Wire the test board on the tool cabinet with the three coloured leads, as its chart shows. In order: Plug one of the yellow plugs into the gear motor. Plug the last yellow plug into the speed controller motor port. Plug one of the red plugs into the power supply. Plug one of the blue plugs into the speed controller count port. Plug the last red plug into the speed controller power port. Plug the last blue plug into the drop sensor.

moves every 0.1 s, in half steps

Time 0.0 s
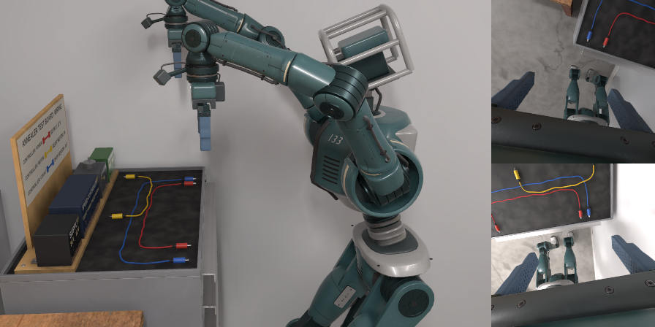C521 R449584660500600500489500599110e514564673 L476596537500600500489500599110e543563513

hold
B501501504
B503504514
B506508528
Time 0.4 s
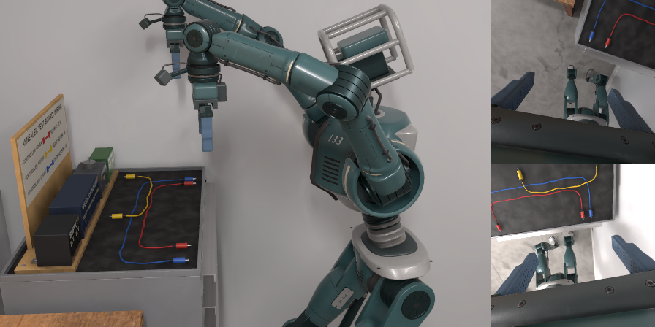C521 R447584656500600499486501599110e513564671 L477595534500600500486500599110e544563511

B510513542
B513517554
B514520564
B515522571
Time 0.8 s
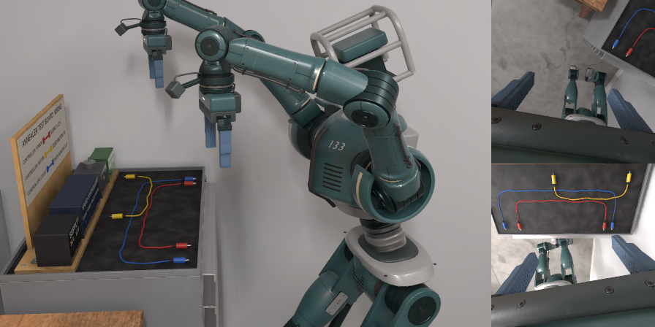C521 R437584625500600500470500595110e500564653 L486596509500600500470500595110e555563499

B516523575
B517524577
B517524576
B516522573
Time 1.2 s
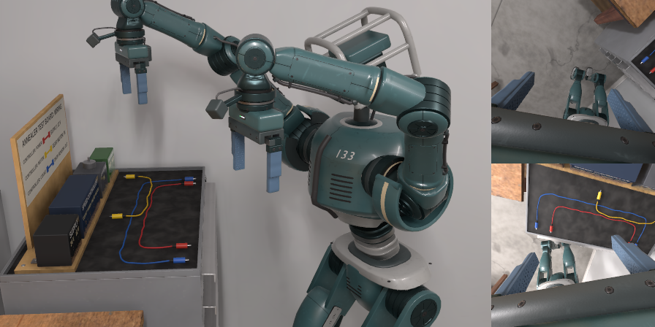C521 R431584581500600500450500587110e487565623 L505596479500600500450500586110e574563485

B514520566
B512517557
B510514545
B507510533
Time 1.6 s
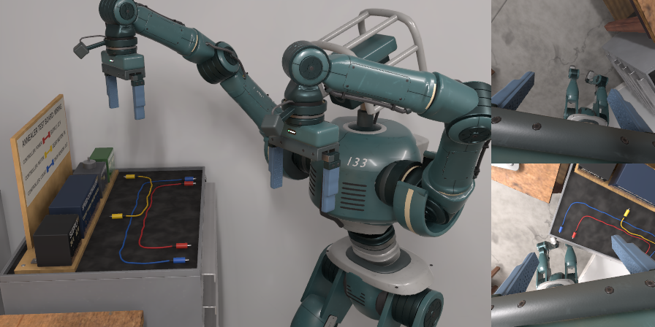C521 R433584550500600500437500578110e481564598 L522596461500600500437500578110e591564477

B504506518
hold
hold
hold
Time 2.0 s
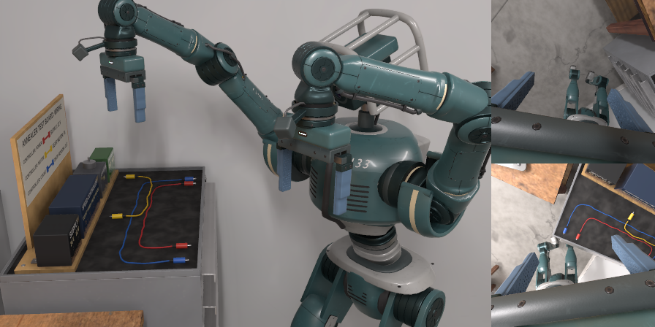C521 R434584546500600500436500576110e481564593 L524595459500600500435500576110e594563476

hold
hold
hold
hold
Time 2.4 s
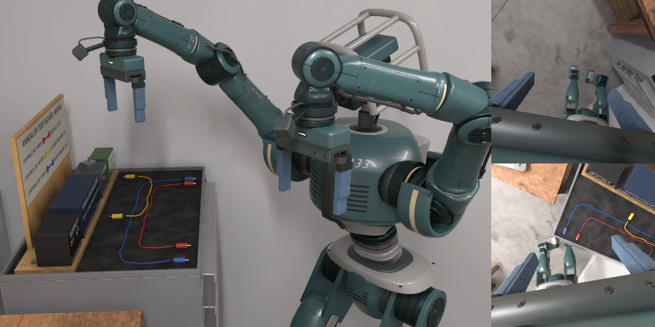C521 R434584546500600500435500576110e481564593 L524596459500600500435500576110e594563476

R499508513497504503500 L504504501
R499516527495508506500e498484575 L509508503e511508488
R503528549492514512500e492488616 L516512504e519514480
R503536564489518514500e489502638 L520518505e525514482
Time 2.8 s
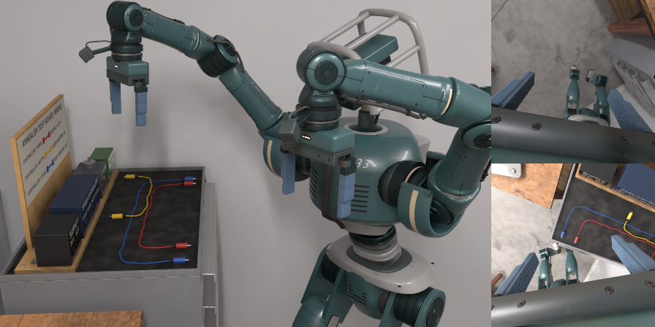C521 R434588553494600496442500581110e480562607 L527598459500600500435500576110e596565474

R504544575488522519500e486522649 L529526508e535520478
R504550583487524523500e482546651 L537534510e544526470
R504554589488526524500e479570645 L546540510
R504554592488526524500e479590631 L548544510
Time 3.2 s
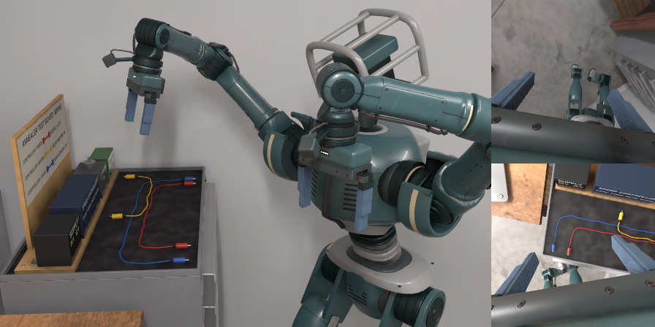C521 R434598571476596489457500590110e477571638 L535605461500600500435500576110e605570469

R501554595488528524500e479608612 L547544511
R501554595491528524500e482620595 L547544511e549540474
R501554595492528526500e485628580 L548542510e546546472
R503554596494528527500e495630567 L547542508
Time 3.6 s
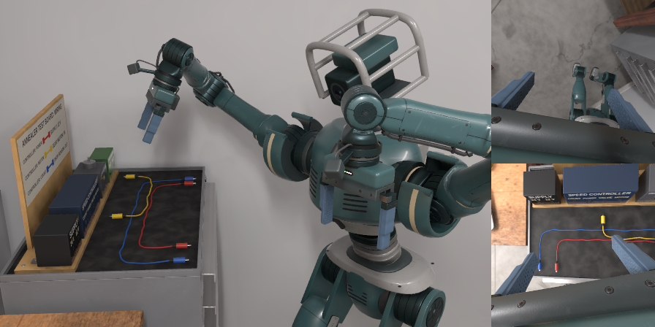C521 R434609591456589488476501597110e473595659 L544614464499600500435500576110e616577464

R503552596495528526500e504626554 L541536509
R503550593496526524500e516618545 L533530509
R501542578501522520500e519594535 L524522506
R502528554502516513500e518562522 L516514504
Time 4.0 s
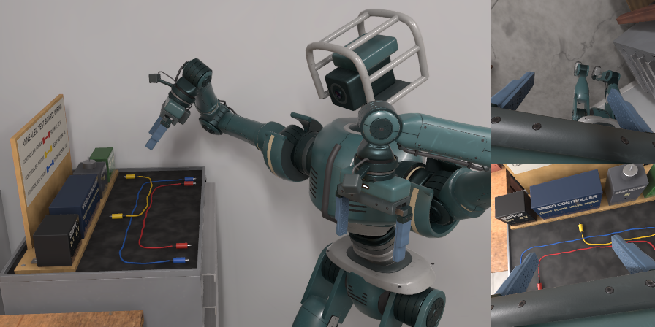C521 R435618609440580495493501600110e476620669 L551620465499600500435500576110e623583462

R502514530502508507500e513528512 L507506501e506500500
R500506511 Le500502500
hold
R499500499501500499500
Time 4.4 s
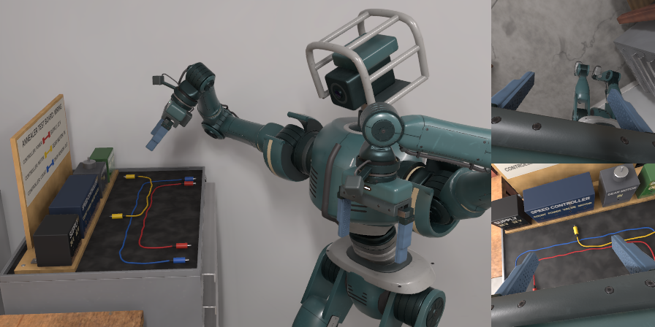C521 R435620611438579497495501600110e477624671 L551620465500600500435500576110e624583462

R500500500
R497504509
R492508517500500497500
R484516537501500493500
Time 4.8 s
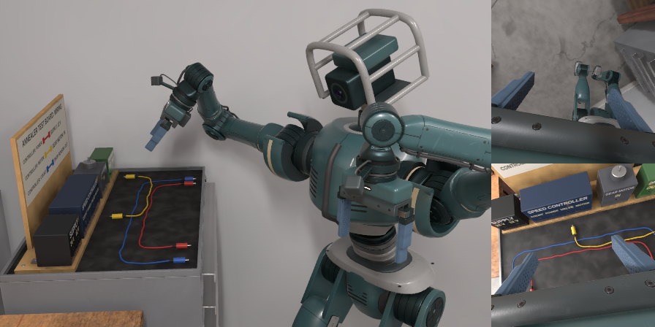C521 R434621614440580497495500600110e478625672 L551620465500600500435500576110e624583462

R473526557500498489500e525534515
R468532572500498486500e533534520
R467534576501500484500e532528519
R474526563502500489500e526520516
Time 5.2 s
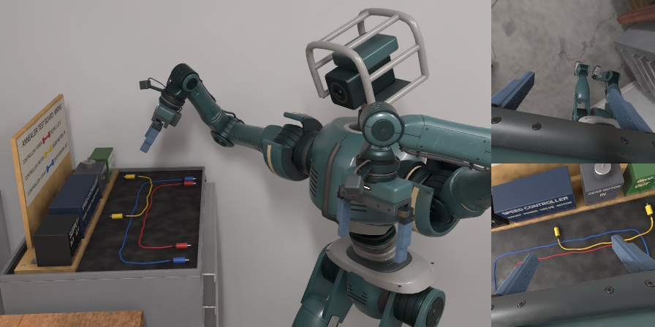C521 R427627628448586497495500600110e484632675 L551620466500600500435500576110e624583462

R482518543501500493500e519512512
R491508522e512504508 L501500499
R496502507e506498503
R499500501
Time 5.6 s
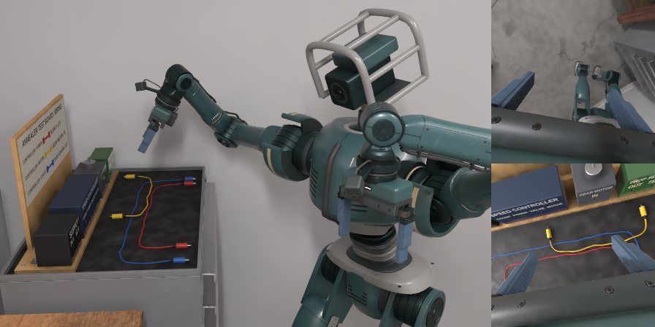C521 R425629632450587497494500600110e486633677 L552620465500600500435500576110e624583462

hold
hold
hold
R496504510500500497460
R488510524500498494460e513496510
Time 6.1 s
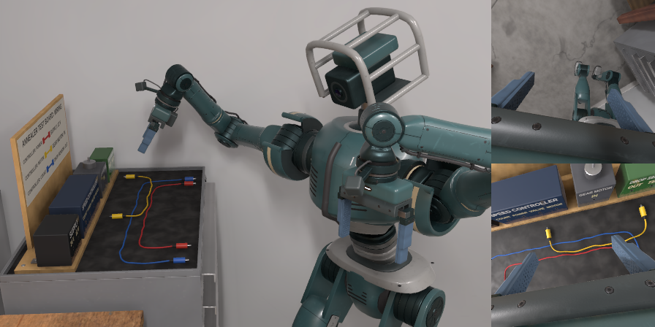C521 R425629633450587497494500600107e487634677 L552621465500600500435500576110e625583462

R479522549501498490460e522494515
R471530569501498487460
R464534582501500484460
R462536587502500483460
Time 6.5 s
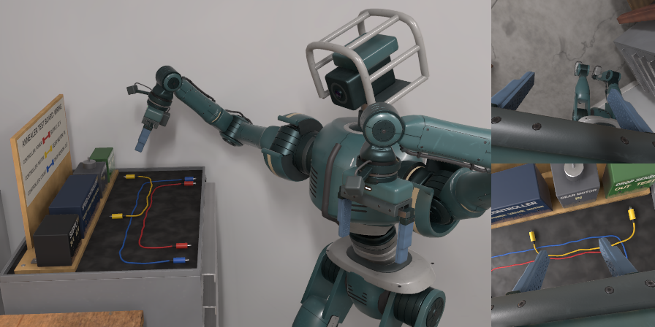C521 R419635646458591497493501600071e491633680 L552620465500600500435500576110e624583462

R462538590502498483460
R460538592502498483500
R460538592502498483500
R459538590502498483500
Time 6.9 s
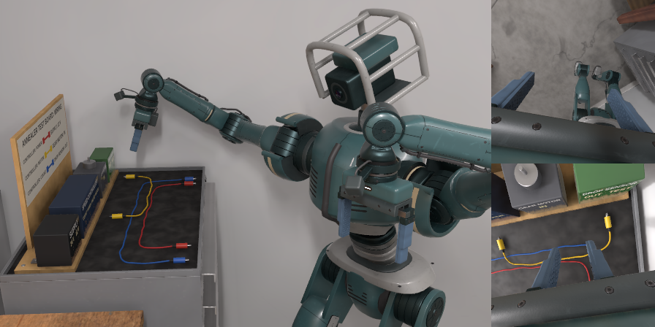C521 R411643665471596497492501600035e490631679 L552621465499600500435500576110e624583462

R460542589502500483500
R463546583502500483500
R471560566502498486500
R480570544502498489500
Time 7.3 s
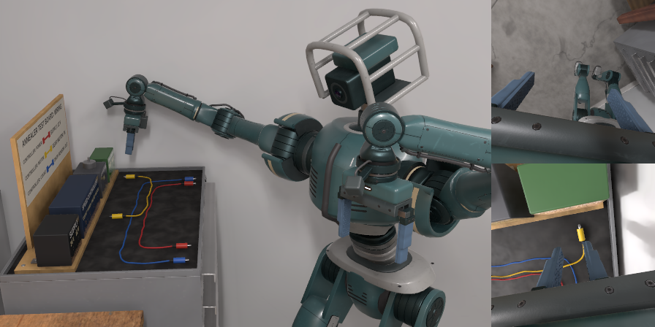C521 R403653682483598497491501600031e483626676 L551621465500600500435500576110e625583462

R489560523501500493500
R496540507501500496500
R500518500
hold
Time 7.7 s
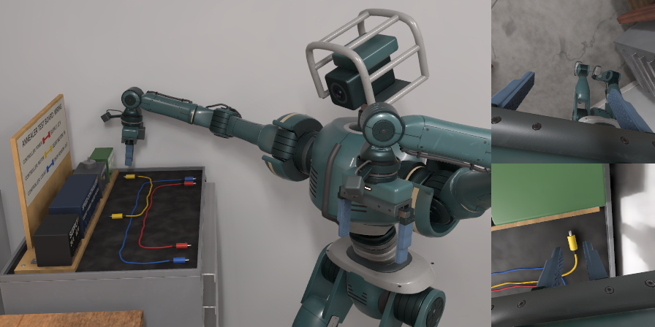C521 R402662685486599498490501600031e482625675 L552621465500600500435500576110e624583462

hold
R501516499
R501534499e510512504
R500550497e511514505
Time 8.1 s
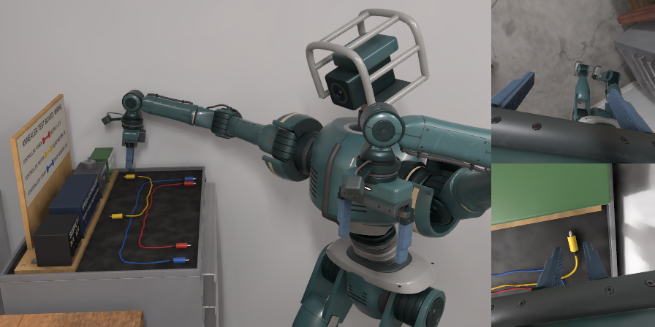C521 R402666685486599498491500600031e483626676 L552621465500600500435500576110e624583462

R498554496499500501500e511514505
R500548497
R500536500
R500520500
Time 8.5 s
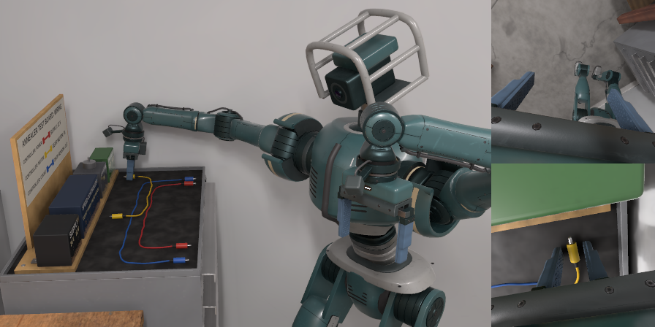C521 R402675684486599498491501600031e485628676 L552620465500600500435500576110e624583462

hold
R500508500
hold
R500508500499500499469
R500504500
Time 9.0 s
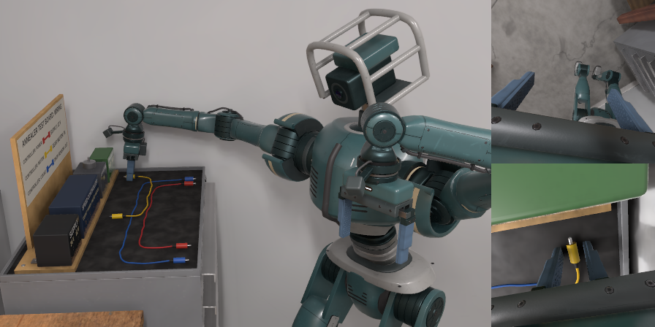C521 R402675684485599498491500600029e485628676 L552621465499600500435500576110e624583462

R499502499
R498500496
hold
hold
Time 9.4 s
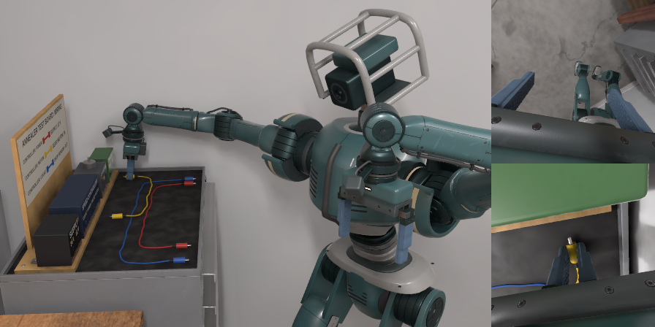C521 R402675684486599498491501600013e484628676 L552621465500600500435500576110e624583462

hold
R500488500
R501472499
R500448494
R500428486500502500500
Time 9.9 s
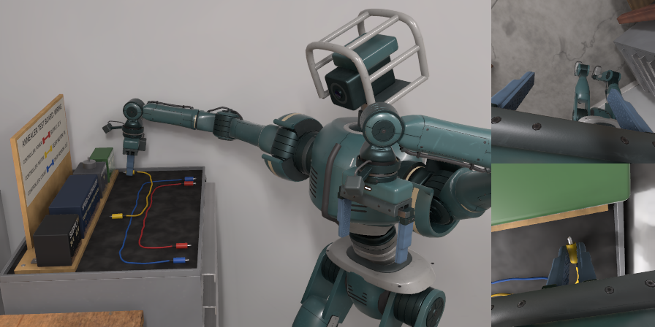C521 R402669684486599497491501600013e484627676 L552620465500600500435500576110e624583462

R502430460
R506444432501502501500
R507470411501504501500
R507492402
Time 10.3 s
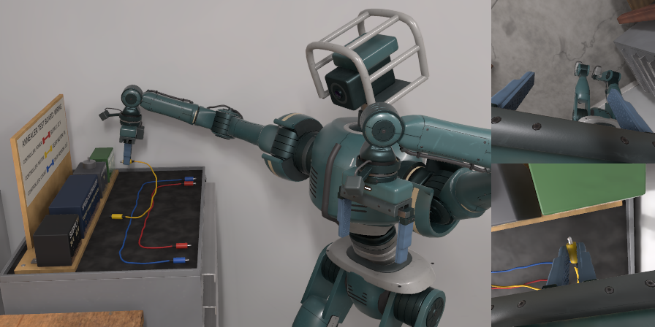C521 R403658671485599499493500600013e483627676 L552621465500600500435500576110e624583462

R505506398499504499500
R503510401
R490524420
R478536444499502501500
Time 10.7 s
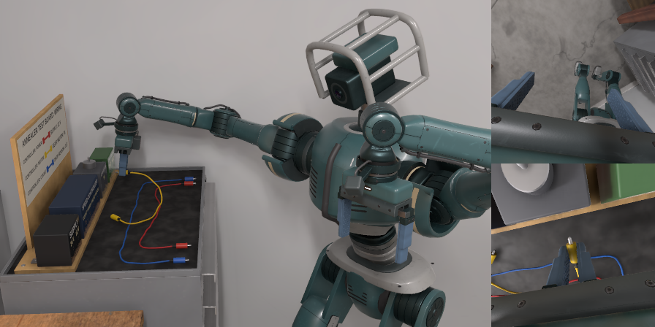C521 R403660652485599499495500600013e481625674 L552621465500600500435500576110e624583462

R475536471
R480528492
R489514500
R496504502500500500500
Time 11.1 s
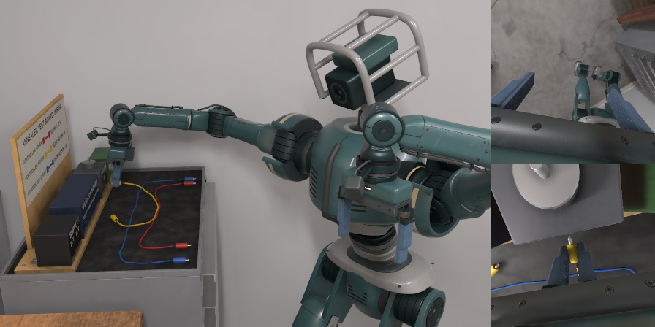C521 R399666648485599498496501600013e478624672 L551621465500600500435500576110e624583462

hold
hold
R496500504
R490500507
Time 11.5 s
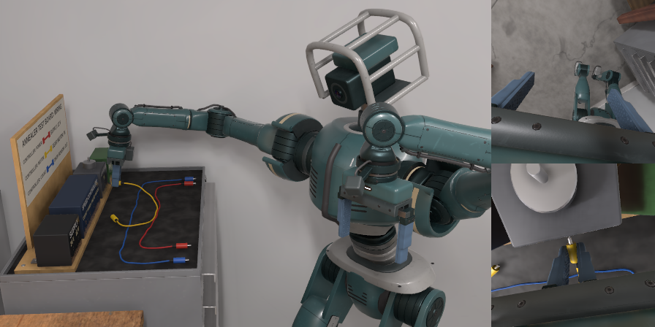C521 R399666648485599499496501600013e478624672 L552621465500600500435500576110e624583462

R487500505
R484498502501502499500
R482498499
R482500499
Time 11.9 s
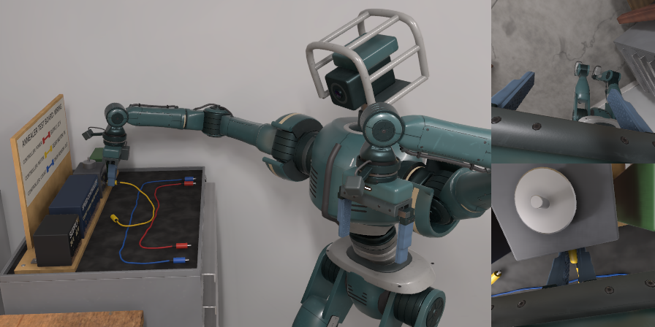C521 R396666649486599499497500600013e475623669 L552621465500600500435500576110e624583462

R480500498
R474500498
R470502499
R467502500
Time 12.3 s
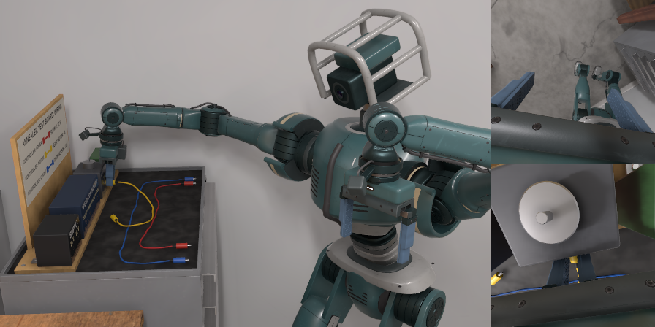C521 R394666649489599499496501600013e473622667 L552621465499600500435500576110e624583462

R470502499500500508500
hold
R484502499
R492502500
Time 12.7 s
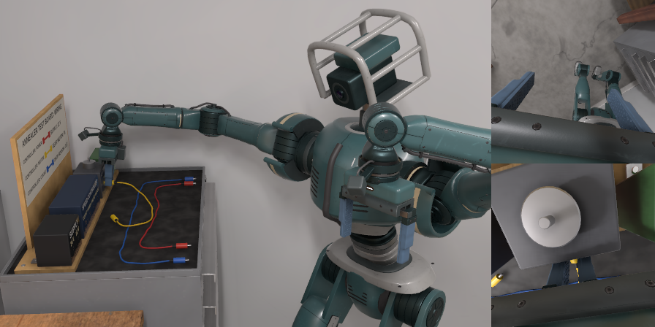C521 R394666649488599499496500600013e472622666 L552621465499600500435500576110e624583462

R497502500
R500502500
hold
R500500500
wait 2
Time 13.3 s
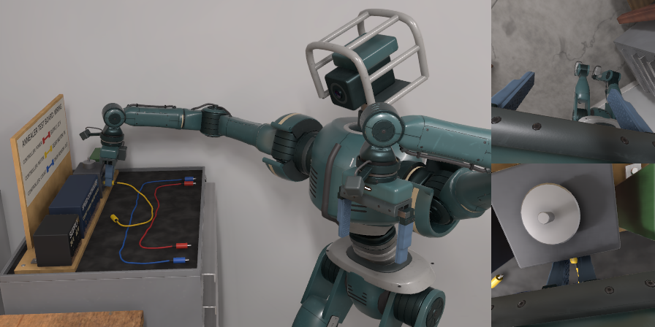C521 R394666649485599499496500600013e474622668 L551621465500600500435500576110e624583462

hold
hold
R501500501
hold
hold
R503500503500500500518
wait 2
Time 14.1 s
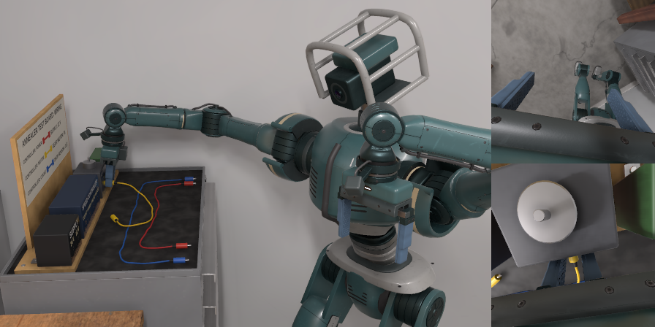C521 R394666649485599499496500600027e475622669 L552621465500600500435500576110e624583462

hold
R501494499
R504482498
R511462494500506500500
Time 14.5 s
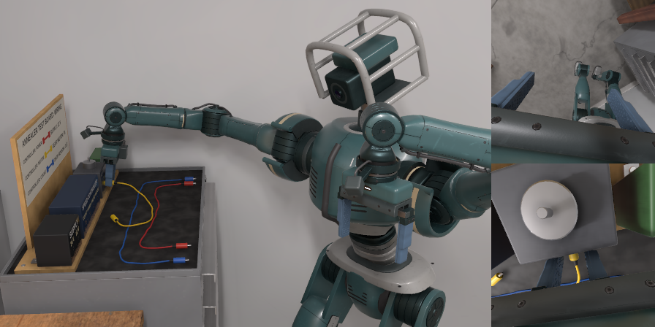C521 R394664649485599499496500600031e475622669 L551621465500600500435500576110e624583462

R521440484500514500500
R526440458500526500500
R525464427500540500500
R521488405500548500500
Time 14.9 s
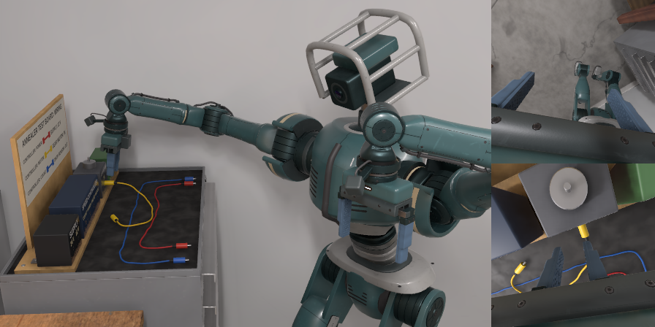C521 R399654640485599502514500599031e474621668 L552620465500600500435500576110e624583462

R520500398500550500500
R520504398500552500500
R520506398499552501500e469478460
R520512403500550503500e469478460
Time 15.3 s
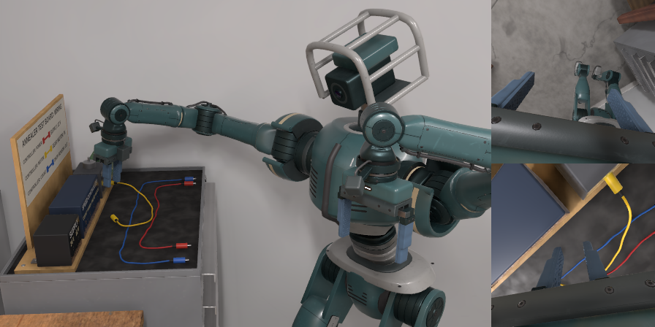C521 R404655619486599508549500587031e468618661 L552620465500600500435500576110e624583462

R517522415500548503500e472482460
R512534440500538500500
R505534472499524499500
R501526493499512499500
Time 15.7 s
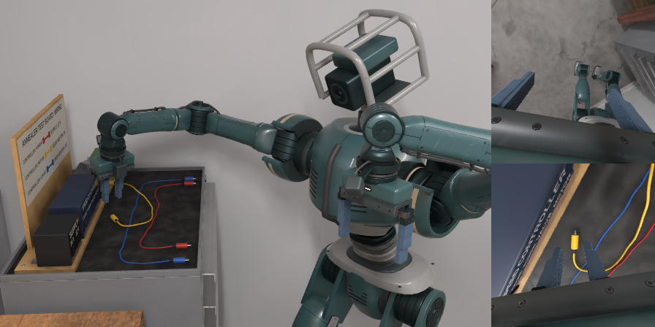C521 R406660606488599512570500571031e463616655 L551621465500600500435500576110e624583462

hold
R500502500
hold
hold
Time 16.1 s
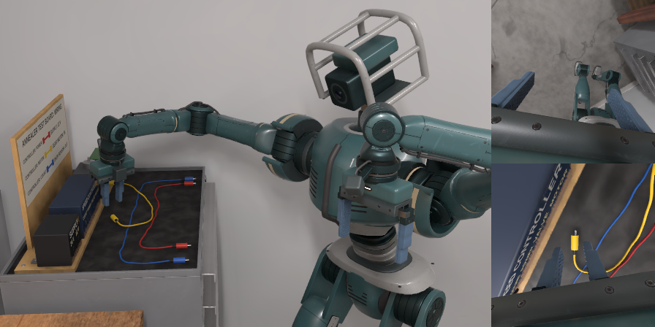C521 R406662606489599512572500570031e463616655 L552621465500600500435500576110e624583462

R501516501
R501534501500502500500
R501550501
R500556500
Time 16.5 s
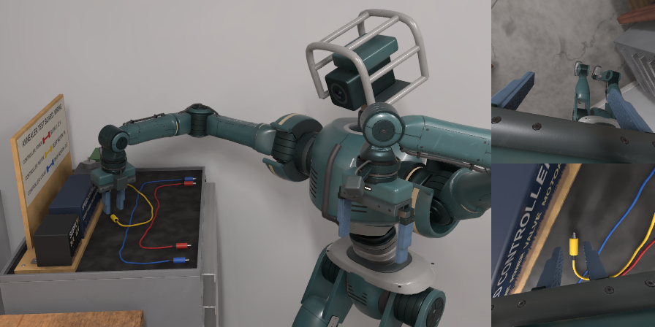C521 R407669606489599512572500569031e463618655 L552621465500600500435500576110e624583462

R500548500
R500534500
R500518500
hold
